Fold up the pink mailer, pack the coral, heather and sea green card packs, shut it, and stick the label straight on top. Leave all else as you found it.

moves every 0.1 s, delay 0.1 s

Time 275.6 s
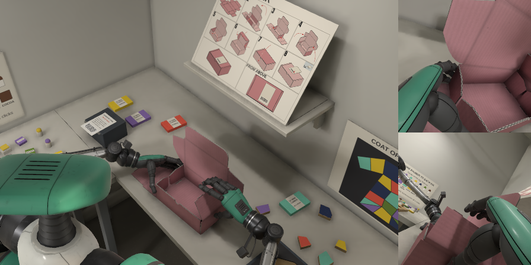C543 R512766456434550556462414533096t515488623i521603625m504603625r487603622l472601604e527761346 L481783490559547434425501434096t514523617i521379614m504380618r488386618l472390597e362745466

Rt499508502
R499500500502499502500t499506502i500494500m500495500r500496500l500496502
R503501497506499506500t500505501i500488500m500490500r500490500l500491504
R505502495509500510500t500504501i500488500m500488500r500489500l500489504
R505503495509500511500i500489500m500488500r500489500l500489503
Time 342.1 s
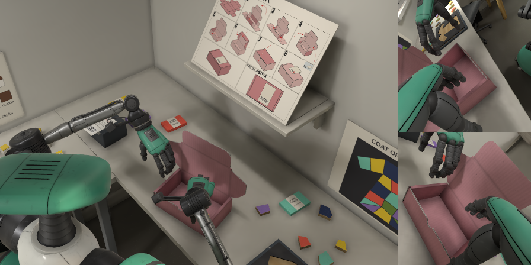C543 R501760450502598518508482598096t516487623i521606624m504606625r487606622l472604603e534753349 L468761488500600500431500572084t515503625i521404626m504404626r488403622l473403606e378729477

hold
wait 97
R515504482499497500500t499509502i500493502m500497500r500497500l500498501 L489487483
R530507465498493500500t499510502i500491502m500495500r500495500l500497502 L478475467
R539509455498491500500i500492501 L471468457
R539510459498490499500t500503500m500495500r500496500e512458437 L472469458e467488495
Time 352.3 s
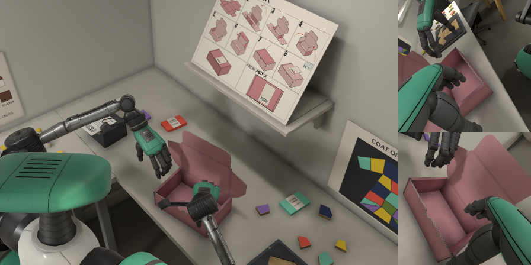C543 R507761443501599516504484599092t515494624i520600626m504603625r487603622l472603603e537749339 L464757483500600500431500572084t515503625i521404626m504404626r488403622l473403606e373728476

R543513473496488499500m500495500r500495500l500497501e508462456 L477476467e474488496
R547516489495485499500t500501500m500499500l500496502 L484483478
R552518503495483499500t500512501i500494501m500498500 L492491489
R554520510495481499500t500499500i501500500l501497501 L497496496
R552520514495481499500t500497500l500499501
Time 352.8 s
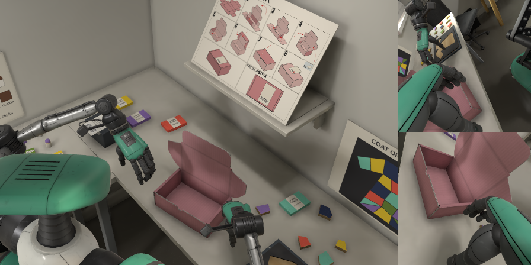C543 R529769432500600510481490598081t515500625i520595626m504598625r487597622l472598605e540736321 L453746468500600501430500572084t515503625i521404626m504404626r488403622l473403606e361723474

R547519518496482499500t500494499
R537517529497484498500l500501500 L500500500
R527514540497487498500
R517512548497489498500
R512509550498492498500
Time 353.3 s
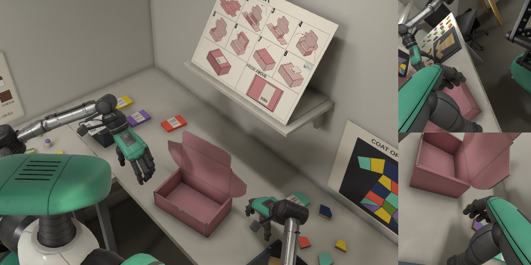C543 R550778444499600503454497589084t515497624i521596626m504597625r487597622l472598606e541743344 L453746467500600500431500572084t515503625i521404626m504404626r488403622l473403606e361723474

R507506540498494499500
R504504526499496499500
R502502511
hold
hold
